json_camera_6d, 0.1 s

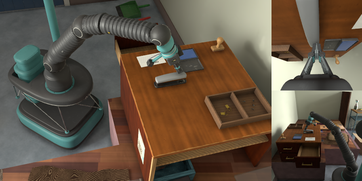R 190 -91 1267, 42 51 75, -24 -74 63, 0. Camera 1717, 3 -66 -75
{"arm": {"position": [0.190, -0.091, 1.267], "rotation": [-0.876, 0.446, 0.182, -0.243, -0.736, 0.632], "gripper": 0.000}}

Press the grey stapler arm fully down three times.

{"arm": {"position": [0.191, -0.084, 1.275], "rotation": [-0.878, 0.443, 0.181, -0.242, -0.736, 0.632], "gripper": 0.000}}
